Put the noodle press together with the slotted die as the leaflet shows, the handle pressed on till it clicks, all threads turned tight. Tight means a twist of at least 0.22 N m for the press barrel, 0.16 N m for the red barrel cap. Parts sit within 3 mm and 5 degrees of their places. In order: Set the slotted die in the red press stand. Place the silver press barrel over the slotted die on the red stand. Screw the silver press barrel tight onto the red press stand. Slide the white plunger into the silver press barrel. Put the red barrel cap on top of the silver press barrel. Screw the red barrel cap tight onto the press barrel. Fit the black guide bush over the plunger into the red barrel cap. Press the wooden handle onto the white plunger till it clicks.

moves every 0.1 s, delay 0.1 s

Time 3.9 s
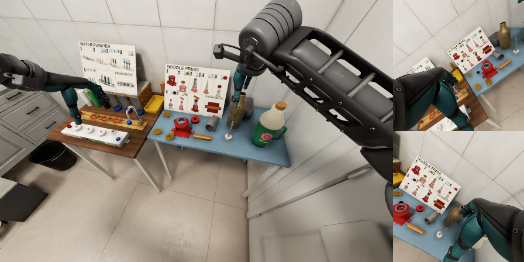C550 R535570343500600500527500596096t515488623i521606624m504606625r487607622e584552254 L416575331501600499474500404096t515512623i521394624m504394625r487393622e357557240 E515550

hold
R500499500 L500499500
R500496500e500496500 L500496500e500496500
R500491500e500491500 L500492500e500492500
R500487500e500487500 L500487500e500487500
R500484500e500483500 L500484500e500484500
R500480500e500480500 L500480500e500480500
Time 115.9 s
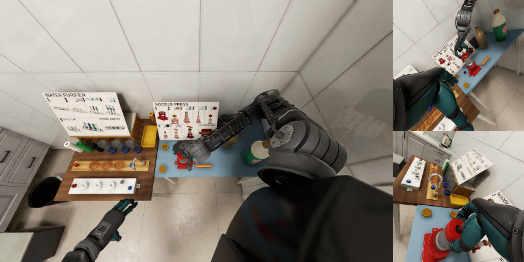C563 R483680305499600499419500559051t514513625i524578625m507579625r489543555e580614338 L437652230500600500473500404096t515512623i521394624m504394625r487393622e449615122 E440563

hold
hold
R500501499501502499500t503520497i499490499m499490498
R500501499500504499500t501509499i500496499m500495499
Rt500499500i500501500m500501500
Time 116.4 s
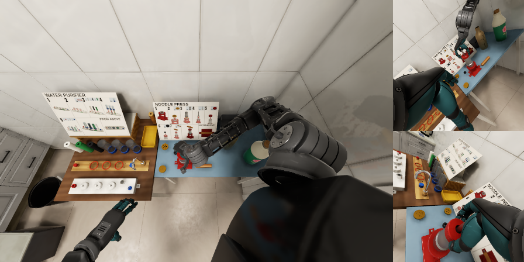C563 R483680305500600500429500571051t515513625i524578625m506579625r489543555e578619335 L437652231500600500473500404096t515512623i521394624m504394625r487393622e449615122 E440563

R501501499500499500500t500497500i500503500m501503500
R500501499500485500500t500496500i500504500m500504500
R500500500500470500500t500492500i500509500m500509500r500499503
R500500501500455500500t500495500r501498506
R500500501500447500500i500505500m500504500r501498508
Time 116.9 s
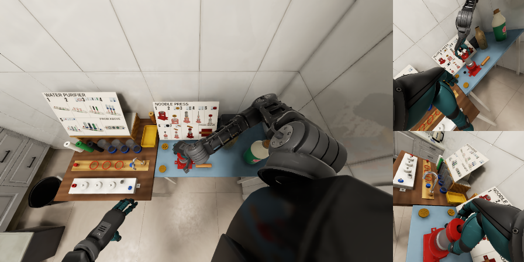C563 R483680304500600500417500556061t514508625i524583625m506584626r489543556e580614338 L437652230500600500473500404096t515512623i521394624m504394625r487393622e449615122 E440563

R500499501500451500500t501500500i500501500r501498506
R500498501499459501500r500499504
R500499500499463501500t500501500r500500503
R500500501500465500500t500501500
R499499501500467500500e483482511
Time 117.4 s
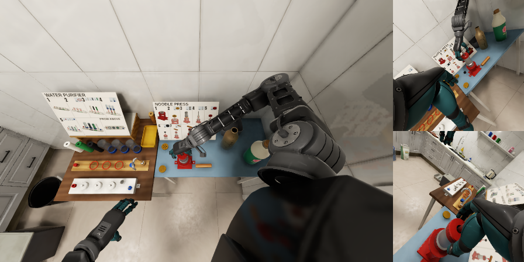C563 R483680304500600500402501478069t515505625i524588625m506588626r490540565e582598347 L437652231500600500473500404096t515512623i521394624m504394625r487393622e449615122 E440563

R499499501499468500500e479482511
R499499502499468500500
R500500500499466500500
R500500499499464500500
R499499500500463500500
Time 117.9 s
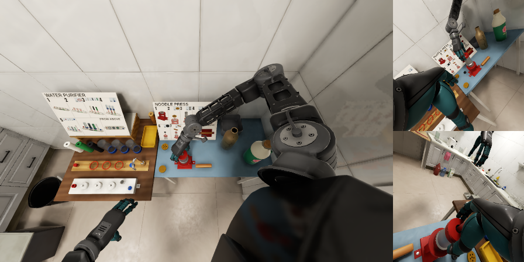C563 R483681305500600500432501427068t515506625i524588625m506588626r490540566e573592350 L437652231500600500473500404096t515512623i521394624m504394625r487393622e449615122 E440563

R500499499500456500500
R500499499500447500500e460511498
R500499500499442500500
R500500501500441500500
R501501500500441500500e451506491
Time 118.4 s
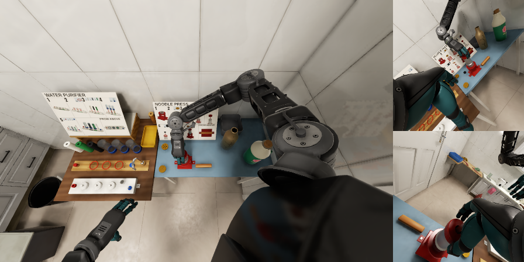C563 R483680305500600500511500401068t515506625i524588625m506588626r490540566e556598349 L437652231500600500473500404096t515512623i521394624m504394625r487393622e449615122 E440563

R500500500501441500500
R499500502501441500500
R500500501501442499500
R500500501501450499500e470496490
R500500501501461500500
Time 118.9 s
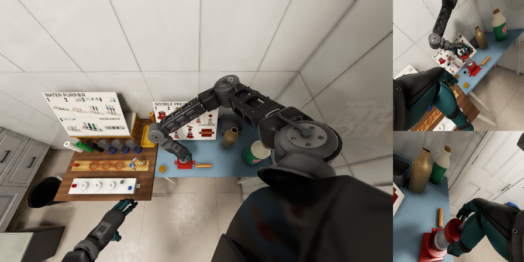C563 R484680305500600499592500461068t515506625i524588625m506588626r490540566e534600344 L437652231500600500473500404096t515512623i521394624m504394625r487393622e448615122 E440563

R500501501501477500500
R500501500501491500500
hold
hold
R500500500500498500500t500503500i500496500m500496500
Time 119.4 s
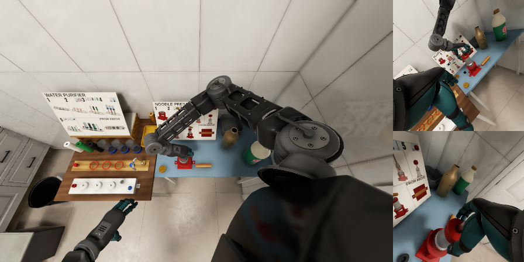C563 R483680305500600500600500499068t515506625i524588625m506588626r490540566e528599342 L437652231500600500473500404096t515512623i521394624m504394625r487393622e449615122 E440563

R500500500500496500500t500504500i500495500m500495500
Rt500504500i500495500m500495500
Rt500504500i500495500m500495500
Rt500504500i500495500m500495500
Rt500504500i500495500m500495500
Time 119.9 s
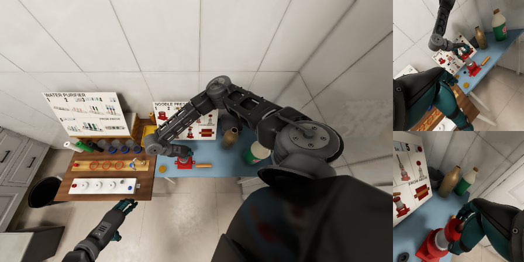C563 R483680305500600500600500502058t515510625i524582625m506583626r490540566e527598342 L437652231500600500473500404096t515512623i521394624m504394625r487393622e449615122 E440563

Rt500499500i500495500m500495500
R500500500500502500500t500505500i499497500m500497499
R500500500500512500500t501518498i499492499m500492498r500500498
R499500500500526500500t502531494i498488498m500487496r500500497
R500500499500541500500t503532493i499485498m499485496e519502507
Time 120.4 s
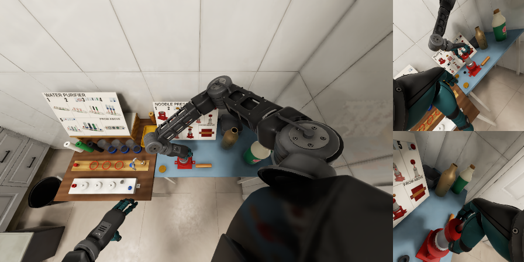C563 R483680305500600500599500490052t515512624i524578625m506579625r490540565e528599342 L437652231500600500473500404096t515512623i521394624m504394625r487393622e449615122 E440563

R500500499500552500500t503533492i498483497m499483495r500500497
R501500499500557500500r500500497
R501500499500557500500
R500500499500557500500r500500497e544494512
R500500499500557500500
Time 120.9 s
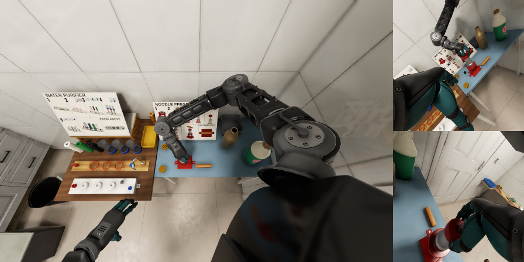C563 R483681305500600501549500413050t515513624i524578625m506578625r490540561e544600347 L437652231500600500473500404096t515512623i521394624m504394625r487393622e449615122 E440563

R500501499500558501500r500501497
R500501499500557501500
R500501499500551501500
R500501500500544501500r500501498e529486502
R500501500500540500500e525491500
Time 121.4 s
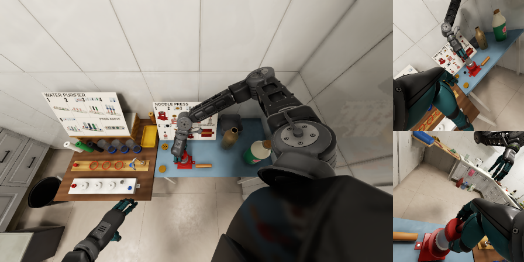C563 R483680305501600501453501412050t515513624i523578625m506578625r490541557e567595350 L437652231500600500473500404096t515512623i521394624m504394625r487393622e449615122 E440563

R500501500500537500500
R500501499500535500500e522506494
R500501499500533500500e523514490
R500501499500534500500e521518488
R500501500501535500500
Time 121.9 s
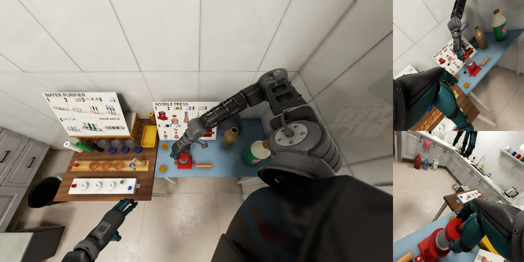C563 R483680305500600500409500458050t515513624i523578625m506578625r490542556e579595348 L437652231500600500473500404096t515512623i521394624m504394625r487393622e448615122 E440563

R500501500501535500500
R500501500500539500500
R500501501500547500500
R500501501501550500500
R500501501501544500500
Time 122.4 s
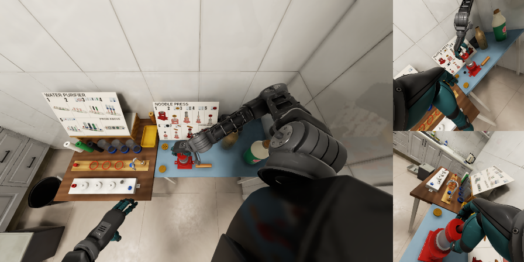C563 R483680304500600499404500529050t511513624i524577625m506579625r490542556e584606342 L437652230500600500473500404096t515512623i521394624m504394625r487393622e449615122 E440563

R501501502501532499500t509533493i498485497r499501500
R501500502501517499500t515532493m499482496
Rt519532493i496484497
Rt520532493
hold
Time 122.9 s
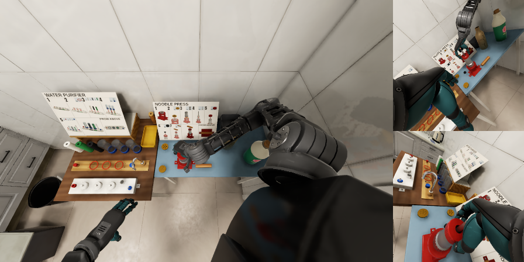C563 R483681305499600500421499561048t505514623i526577625m507578625r489543556e582619334 L437652231500600500473500404096t515512623i521394624m504394625r487393622e449615122 E440563

Rt521533492
hold
Rt513521498i497490499m499490498
R500499499t502503500i499498500m500498500
Rt499498500i500501500m500502500
Rt500496500i500503500m500504500
R500497499499500500500t502492500i500507500m500507500r500499502
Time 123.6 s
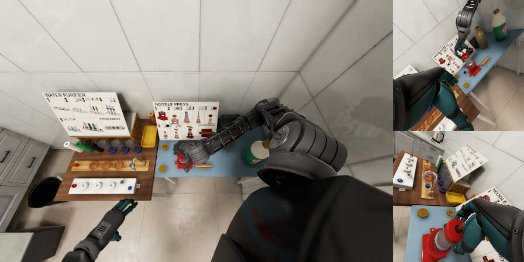C563 R483680305500600500421499562052t505512623i526579626m507580626r489543556e582619334 L437652231500600500473500404096t515512623i521394624m504394625r487393622e449615122 E440563

R500492500500493500500t507487500i499515499m500514499r500499505
R500485501500485500500t507491500i498511499m500509499r501497506
R500476501500476500500t506497501i498506500r501498507
R496473504500469500500i499500500
R487478513500465499500t502502500r500500504
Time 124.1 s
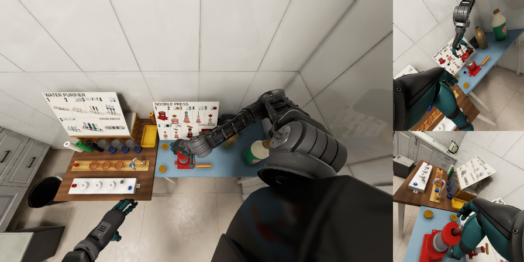C563 R483673305500600500408500539076t513501624i524592625m507592625r490540563e584611339 L437652231500600500473500404096t515512623i521394624m504394625r487393622e449615122 E440563

R477491523499465499500t501501500i500499500
R469508531499468500500
R468525533499472501500t501500500
R472540527499476501500
R480551519500481501500
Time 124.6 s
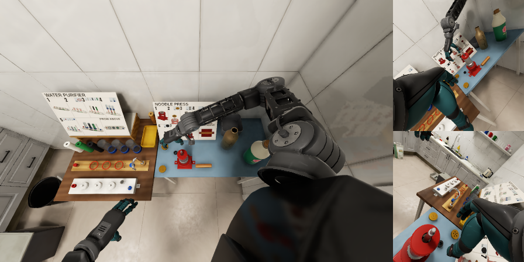C563 R470676318501600500401501483074t515503624i524591625m507591625r490540566e578602346 L437652231500600500473500404096t515512623i521394624m504394625r487393622e449615122 E440563

R490558510500486501500
R497559504500489501500
R500556501500491500500
R500548500501493500500e482518490
R500536499501495501500
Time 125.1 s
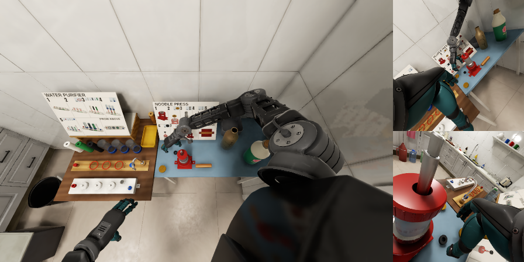C563 R466705322501600499408500461074t515503624i524591625m507591625r490540566e566613341 L437652231500600500473500404096t515512623i521394624m504394625r487393622e448615122 E440563

R500522500
R500510500500499500500
R500503500
R500500501
hold
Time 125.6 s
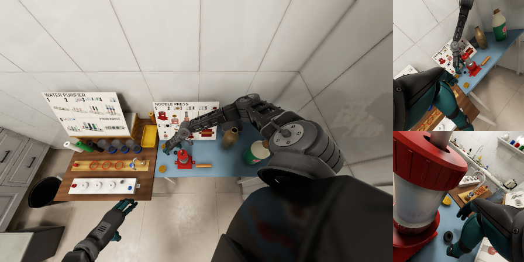C563 R466713322500600500409500458074t515503624i524591625m507591625r490540566e562618339 L437652231500600500473500404096t515512623i521394624m504394625r487393622e449615122 E440563

hold
R500507500t500503500i500497500m500497500
R500516500t500513500i500487500m500488500
R500522499t500513500m500488500
R500523500t500512500i500488500m500488500
R500520501t500502500i500499500m500499500
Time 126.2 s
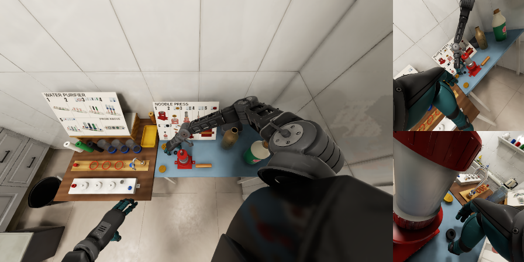C563 R466719322500600500409500458054t515512624i524581625m507582625r490540566e560620336 L437652230500600500473500404096t515512623i521394624m504394625r487393622e449615122 E440563

R500514500t500506500i500497500m500497500r500500498
R500507500t500499500i500499500m499500500r499500500
Rt500503500i500496500m500497500r500500499
Rt500501500i500499500m500497500r500500501
Rt500504500i500498500m500499500
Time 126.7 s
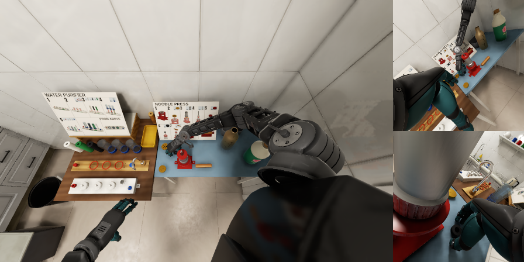C563 R466725322500600500409500458044t515518624i524575625m506577625r490540565e558624333 L437652231500600500473500404096t515512623i521394624m504394625r487393622e448615122 E440563

Rt500504500i500495500m500496500
Rt500504500m500496500
Rt500504500i500495500m500496500
Rt500504500i500495500m500496500
Rt500504500i500495500m500496500
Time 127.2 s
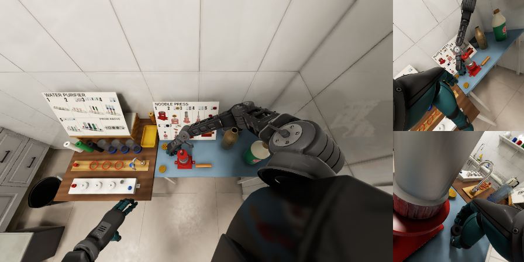C563 R466725322500600500409500458033t515523624i524570625m506572625r490540566e558624333 L437652231500600500473500404096t515512623i521394624m504394625r487393622e449615122 E440563

Rt500504500i500495500m500496500
Rt500504500i500495500m500496500
Rt500502500i500499500m500496500
Rt500499500m500496501
Rm500496501
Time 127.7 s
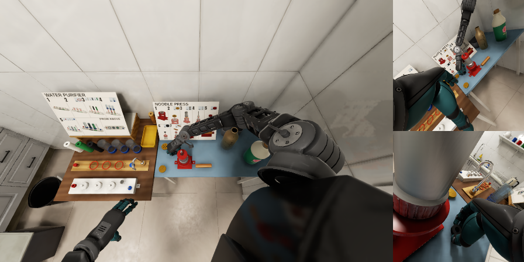C563 R466725322500600500409500458024t515527625i524564626m506566625r490540566e558624333 L437652231500600500473500404096t515512623i521394624m504394625r487393622e449615122 E440563

Rt500503500i499498500m500500499
Rt500509498i499496499m500499498r500500499
R500499500t501510498i499495499r500500497
R500490500m500498499
R500479500m500497499r500500497
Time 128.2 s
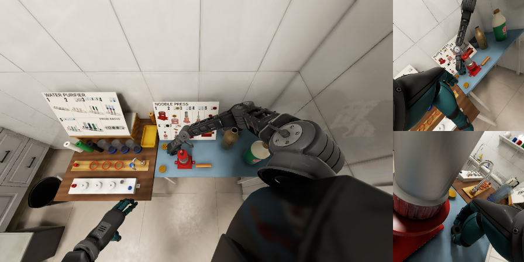C563 R466725322500600500409500458022t515528624i524564626m506565625r490540565e558624333 L437652231500600500473500404096t515512623i521394624m504394625r487393622e449615122 E440563

R500464501r500500497
R500453500
R499444501i499494498r500500497e515471520
R500441500t501509498m500496499r500501497
R501439499t501510498i499493498
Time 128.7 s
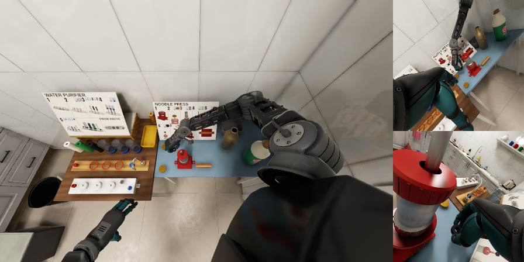C563 R466705322500600500409500458022t515528624i524564626m506564625r490540560e565614341 L437652230500600500473500404096t515512623i521394624m504394625r487393622e449615122 E440563

R502439498t501511497r500501498
R505440494r500501498
R509442490
R518448482r500501499
R526456474
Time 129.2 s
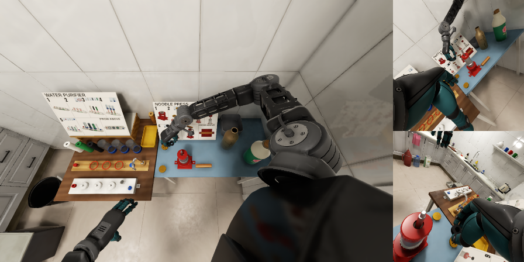C563 R468673320500600500409500458021t515528624i524564626m506564625r490542557e573599348 L437652231500600500473500404096t515512623i521394624m504394625r487393622e449615122 E440563

R530468469
R530480468
R522493477
R512503488
R504505495
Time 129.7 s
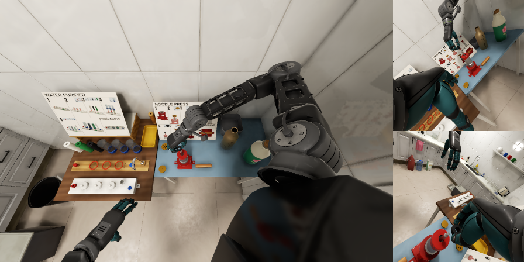C563 R482658306500600500409500458021t515528624i524564626m506564625r490543556e584588349 L437652230500600500473500404096t515512623i521394624m504394625r487393622e449615122 E440563

hold
hold
hold
R501502502
R501503503499500499500
R501506502t502510498
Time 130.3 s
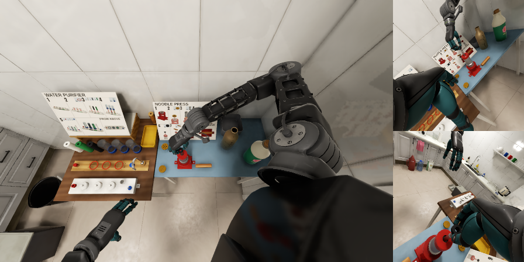C563 R483660305500600500409500458021t515528624i524564626m506564625r490543556e585588349 L437652231500600500473500404096t515512623i521394624m504394625r487393622e449615122 E440563

R500507501
R500509500
R500509500
R500512500
R500515500
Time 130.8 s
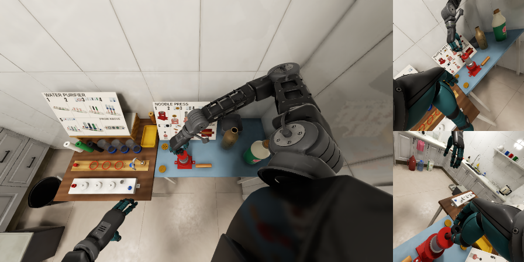C563 R483664305501600499409500458021t515528624i524564626m506564625r490543556e584589349 L437652231500600500473500404096t515512623i521394624m504394625r487393622e449615122 E440563

R500519500
R500520500
R500517500
R500512499
R500508500
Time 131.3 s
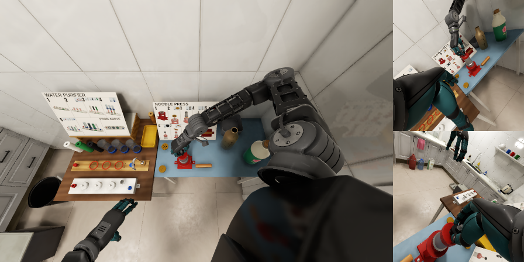C563 R483673305501600499409500458021t515528624i524564626m506564625r490543556e583594348 L437652231500600500473500404096t515512623i521394624m504394625r487393622e448615122 E440563

R500505501
R500504500
R500503500
R500502500
hold
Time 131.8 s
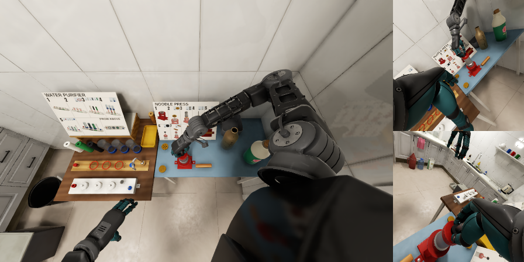C563 R483676305501600499409500458021t515528624i524564626m506564625r490543556e582595347 L437652231500600500473500404096t515512623i521394624m504394625r487393622e448615122 E440563

hold
Rt501505499i500497499m500498499
R500500500t499500500i500499500m500499500
Rt500498500i500502500m500502500
R500498500t500496500i500504500m500505500
R500489500500501501500t500490500i500512500m500511500r500499502
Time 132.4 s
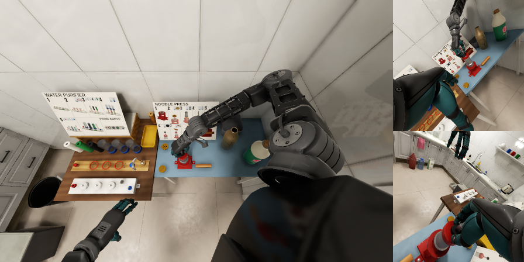C563 R483676305501600499409500458024t515526625i524565626m506565625r490543556e582595347 L437652231500600500473500404096t515512623i521394624m504394625r487393622e449615122 E440563

R500480500500504501500i500512500m500510500r500499505
R501479500500515500500t500494500i500507500r500498506
R501483500500528499500r500498506
R500485500501536499500r500499505
R499486500501540500500
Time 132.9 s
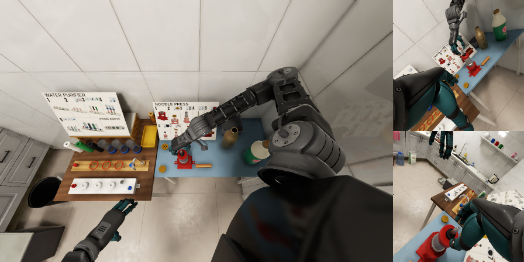C563 R484667305501600499401501485044t515517625i524576626m507576625r490540563e585592347 L437652230500600500473500404096t515512623i521394624m504394625r487393622e449615122 E440563

R499486500501542501500
R500487500501542501500t500501500r500500501
R504491501501542500500
R510497502500541499500
R520507504500541499500
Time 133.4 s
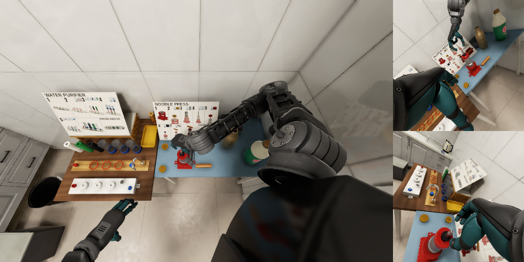C563 R484661306499600500417499556044t515518625i524576626m507576625r490540566e583605343 L437652231500600500473500404096t515512623i521394624m504394625r487393622e448615122 E440563

R529516506501541499500
R536526505500542499500
R539533503500540499500
R539543497500534498500
R536552490500526498500
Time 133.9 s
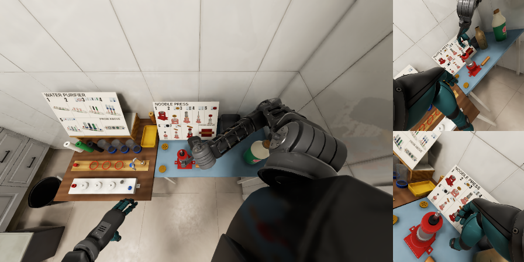C563 R501672308499600500476500597044t515518625i524576626m507576625r490540566e584619334 L437652231500600500473500404096t515512623i521394624m504394625r487393622e449615122 E440563

R530558483500516499500
R525559480501508499500e508516479
R519558482e503514481
R513554486500501500500e501513483
R507542492
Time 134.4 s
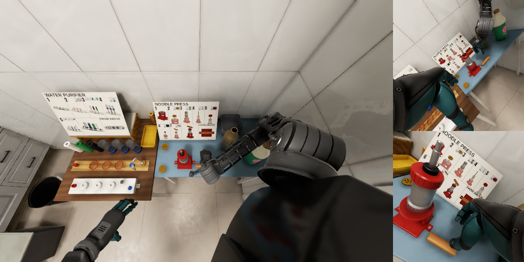C563 R514702300500600501497499600044t515518625i524576626m507576625r490540566e589628322 L437652231500600500473500404096t515512623i521394624m504394625r487393622e448615122 E440563

R503528497
R500514500
hold
hold
hold
hold
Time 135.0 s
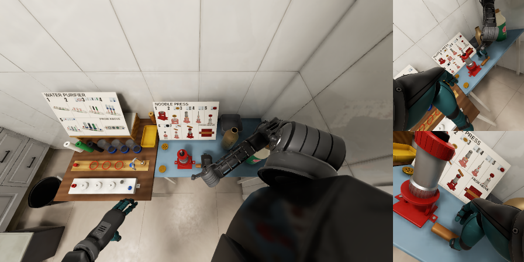C563 R515712299500600500498500600044t515518625i524576626m507576625r490540566e588631317 L437652231500600500473500404096t515512623i521394624m504394625r487393622e449615122 E440563

R500509501t500501500i500499500
R501519502t500506499i499497499m500498500r500500499
R501526502t500502500i500497500r500501500
R500528501500499500500t500505499i500497500m500498500r500500499
R500524501t500499500i500501500m500501500r500500501
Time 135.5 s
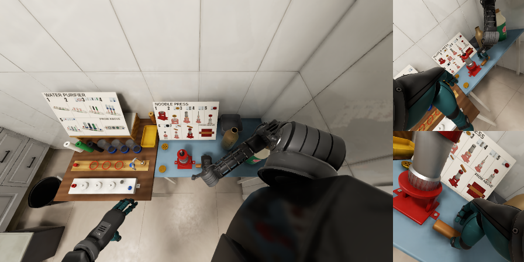C563 R516721300500600500497500600038t515521624i524573625m506574625r490540566e588633315 L437652231500600500473500404096t515512623i521394624m504394625r487393622e449615122 E440563

R500517500i500501500m500499500e494503498
R500508500i500501500e496501500
R500502500
hold
hold
Rt500504500i500495500m500496500
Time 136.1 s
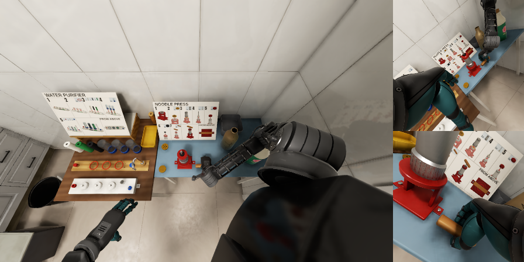C563 R516727300500600500497500600038t515521624i524574625m506573625r490540566e586635314 L437652231500600500473500404096t515512623i521394624m504394625r487393622e449615122 E440563

hold
Rm500496500
Rt500504500i500495500m500496500
Ri500495500m500496500
Rt500504500i500495500m500496500
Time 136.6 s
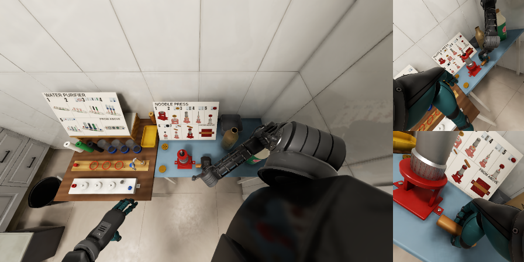C563 R515727300500600500497500600029t515525624i524569626m506568625r490540566e586635314 L437652231500600500473500404096t515512623i521394624m504394625r487393622e449615122 E440563

Rt500504500i500494500m500496500
Rt500504500i500494499m500496500
Rt500504500i500493499m500496500
Rt500501500i499498500m499500500
Rt501506499i499497499m500498499r500500499
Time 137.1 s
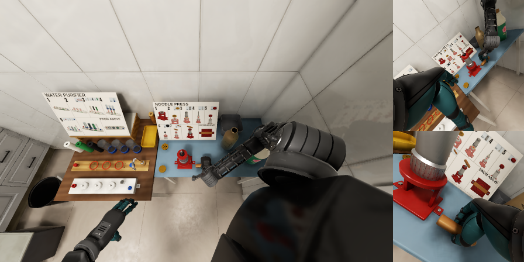C563 R515726300500600500497500600021t515527625i524563626m506564626r490540566e586635314 L437652231500600500473500404096t515512623i521394624m504394625r487393622e449615122 E440563

Rt501512497i499495498m500495498r500500497
R501500500t502515495i499493497m500493497
R501491500i499493498r500500497
R501479501t502514496i499492498m499493497r500500497
R500464500
R500452500r500500497e508486515
